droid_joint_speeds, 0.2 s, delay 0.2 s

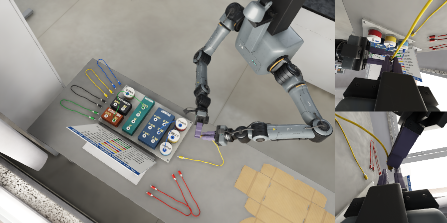R joints 43 -7 -56 78 -1 -19 -59, 600 281 904, 63 77 0, 0 0 100, 20. L joints 116 78 -115 112 -33 8 -90, 575 308 918, 63 -52 -58, 63 77 0, 11. Torso joints 216. Base. Camera 1024 611 2249, -23 -35 -91, -88 47 4

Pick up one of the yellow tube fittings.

[0.00, 0.00, 0.00, 0.00, 0.00, 0.00, 0.00, 1.00, 0.00, 0.00, 0.00, 0.00, 0.00, 0.00, 0.00, 1.00, 0.000, 0.000, 0.000, 0.00]
